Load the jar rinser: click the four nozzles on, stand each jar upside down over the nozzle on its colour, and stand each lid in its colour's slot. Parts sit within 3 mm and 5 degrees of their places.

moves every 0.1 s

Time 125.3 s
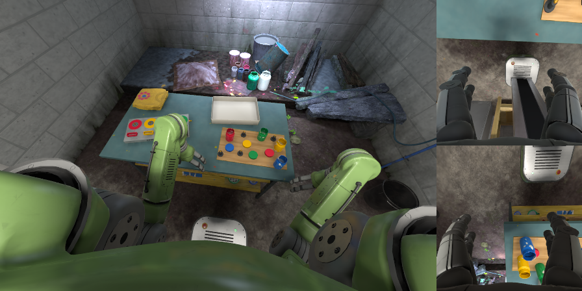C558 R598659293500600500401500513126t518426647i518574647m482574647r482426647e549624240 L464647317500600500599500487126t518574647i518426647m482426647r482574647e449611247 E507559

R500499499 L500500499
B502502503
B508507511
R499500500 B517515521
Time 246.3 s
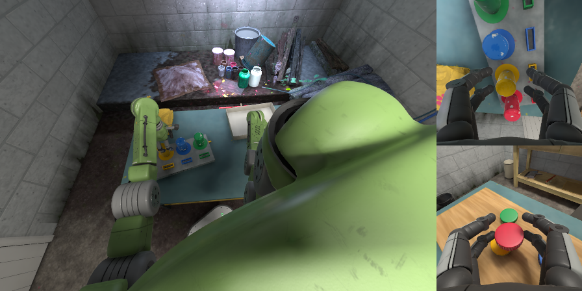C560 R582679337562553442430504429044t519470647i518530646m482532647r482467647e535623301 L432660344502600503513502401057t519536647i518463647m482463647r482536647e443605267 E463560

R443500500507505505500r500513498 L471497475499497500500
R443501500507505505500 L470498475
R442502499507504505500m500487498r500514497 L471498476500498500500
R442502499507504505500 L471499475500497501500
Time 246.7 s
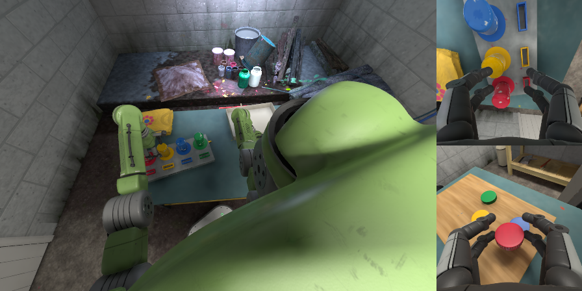C560 R559680337556562445426507433044t519470647i518530646m482532647r482468647e529617299 L420660334502600502517502401057t519536647i518463647m482463647r482536647e439607260 E463560

R442502498507505505500m500486497r500514497e487477504 L471498475500497501500e496504491
R442502497507505506500r500514497e487483503 L471499475499498500500e491507487
R442503497507504506500m500485497r500515497 L470499476500498500500
R443503496507504506500e487496498 L470501475500497500500
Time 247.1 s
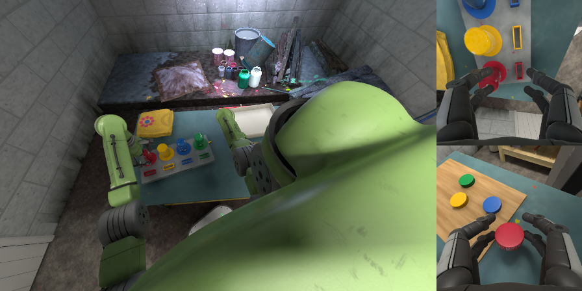C560 R535683337549571449423508437044t519470647i518530646m482532647r482468647e524611299 L408661325501600502520502402057t519536647i518463647m482463647r482536647e436611253 E463560

R443501496508505505500e488498497 L470498476500497500500
R443500494508505506500m500484496r500516496e488499496 L471499475499497500500
R442498493508504506500e488499495 L471499476
R442497492508504506500m500483496r500517496 L471499476500498501500
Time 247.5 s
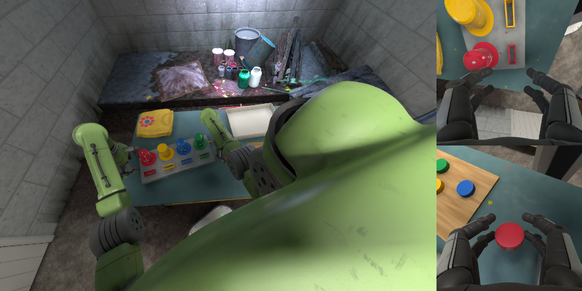C560 R512683336541580456419509442044t519470647i518530646m482532647r482468647e519610297 L396660315502600502523502403057t519536647i518463647m482463647r482536647e433612248 E463560

R443496490509504506500 L471500475500497501500
R444495489509504507500 L471499476500497500500
R444494488509504507500m500482496r500518496e489499494 L472500476500498500500
R443493487509504507500 L472500476500498500500
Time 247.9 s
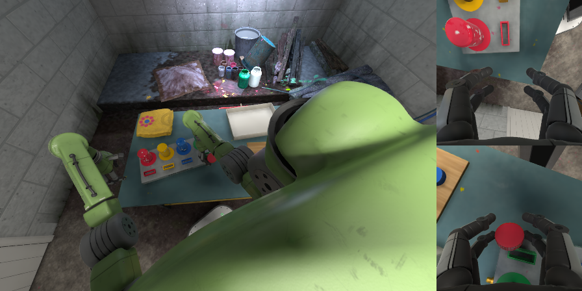C560 R488680332532588465416510447044t519470647i518530646m482532647r482468647e515608294 L384660306502600502527502404057t519536647i518463647m482463647r482536647e429612244 E463560

R444492487509504507500 L472500475499497501500
R444492487509504507500m500481495 L471499476499497501500
R444492487509505507500r500519495 L471500476500497500500
R444493486509504507500 L471500476500498500500
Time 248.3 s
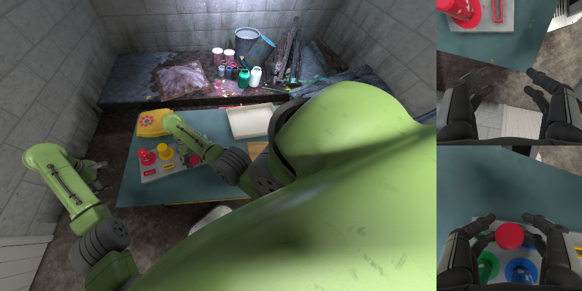C560 R465677327522594475412509453044t519470647i518530646m482532647r482468647e510607292 L372660296502600502531502405057t519536647i518463647m482463647r482536647e425612241 E463560

R444493486509504507500m500480495r500520495 L472500476500498501500
R444494486509504507500 L472500476500497501500
R445495486510504507500 L471500476
R445497486510504508500m500479495r500521495 L472500476500498500500
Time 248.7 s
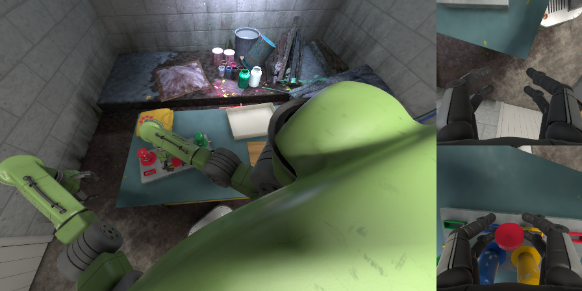C560 R442675322513598487409507458044t519470647i518530646m482532647r482468647e502606291 L359660286501600502534502406057t519536647i518463647m482463647r482536647e420612239 E463560

R445499486510504508500 L472499476500497500500
R445500486510504508500 L472500477499497501500
R445501486510504508500m500478494 L473500478499497501500
R447503486510504508500r500522494 L476500480
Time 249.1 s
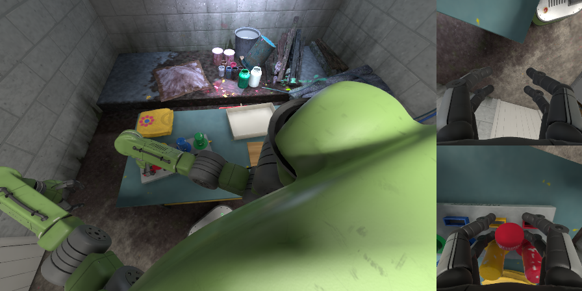C560 R419676316503600501407503464044t519470647i518530646m482532647r482468647e491607289 L348660277501600502538501407057t519536647i518463647m482463647r482536647e414611237 E463560

R453505488508503507500 L480499482500498501500
R466507491506502506500m500477494 L485499486
R480506495504502504500r500523494 L490499490
R492504498 L496498495
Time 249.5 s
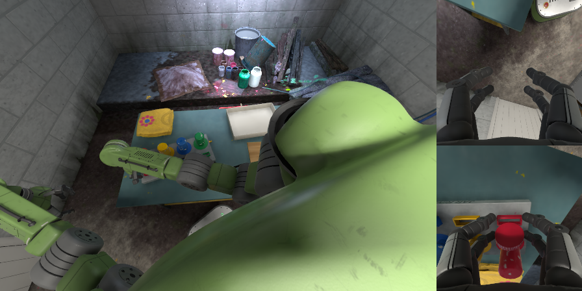C560 R406678313498600508406501467044t519470647i518530646m482532647r482468647e483607288 L342661272501600502539501408057t519536647i518463647m482463647r482536647e410610236 E463560

Rm500476494
R502499500501500501500 L502498500
Rr500524493
R501499500m500476493
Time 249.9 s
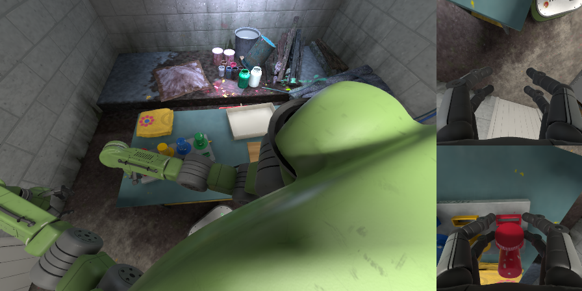C560 R406678313497600509406500467044t519470647i518530646m482532647r482468647e482607287 L341661272501600502539501408057t519536647i518463647m482463647r482536647e409610236 E463560

Rm500475493r500525493
hold
L502499501
L503499501
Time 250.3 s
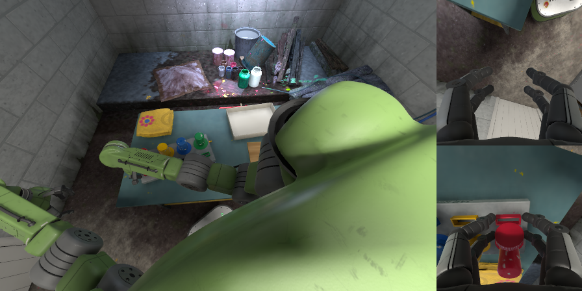C560 R406679313497600509406500467044t519470647i518530646m482532647r482468647e482607287 L342661272501600502539501408057t519536647i518463647m482463647r482536647e410610236 E463560

Rm500474493r500526493
hold
Rm500474492
Rr500527492
R502501499m500473492
R502503499
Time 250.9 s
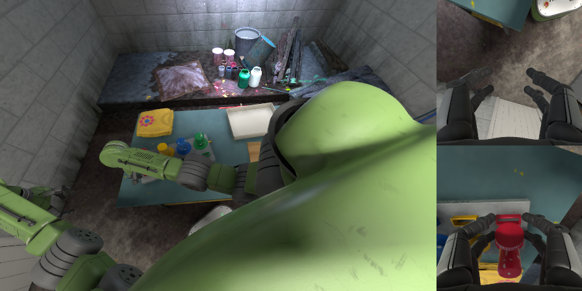C560 R406679313497600509406500467044t519470647i518530646m482532647r482468647e482607287 L342661272501600502539501408057t519536647i518463647m482463647r482536647e410610236 E463560

R503505499
R503505500499499500500r500528492
R503506500m500472492
R502504501
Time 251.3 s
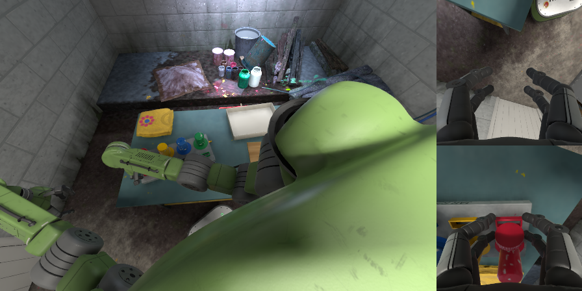C560 R406681313497600508406500466044t519470647i518530646m482532647r482468647e482608287 L342661272501600502539501408057t519536647i518463647m482463647r482536647e410610236 E463560

R501502502m500472491
R501501502502500501500r500529491
R502503499506500502500m500471491
R503505496509500503500
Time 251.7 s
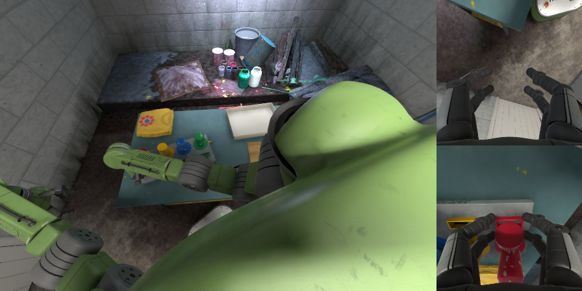C560 R406682314497599510406500466044t519470647i518530646m482532647r482468647e483609286 L342661272501600502539501408057t519536647i518463647m482463647r482536647e410610236 E463560

R503505495510500504500
R503505496509500504500r500530491
R503505497508500503500m500470490
R502505498507500502500
